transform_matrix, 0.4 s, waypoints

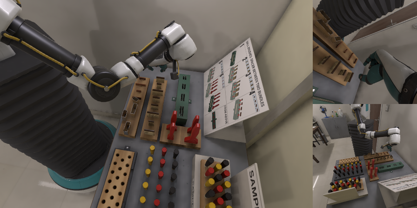R 459 -292 137, 33 24 -91, -57 82 1, 19, tips 15 23 125, 15 70 125, 6 44 74, -10 40 66, -22 39 59. Base. Camera 14 -706 704, 43 39 -81, 70 -71 3
matrix: -0.752 -0.572 0.327 0.459 -0.520 0.820 0.238 -0.292 -0.404 0.009 -0.915 0.137; gripper: 0.019; thumb: 0.015 0.023 0.125; index: 0.015 0.070 0.125; middle: 0.006 0.044 0.074; ring: -0.010 0.040 0.066; little: -0.022 0.039 0.059
base: 0.000 0.000 0.000

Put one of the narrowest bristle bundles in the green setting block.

matrix: -0.759 -0.574 0.307 0.469 -0.532 0.819 0.214 -0.303 -0.374 -0.001 -0.927 0.053; middle: 0.006 0.044 0.075; ring: -0.010 0.040 0.067; little: -0.021 0.039 0.059
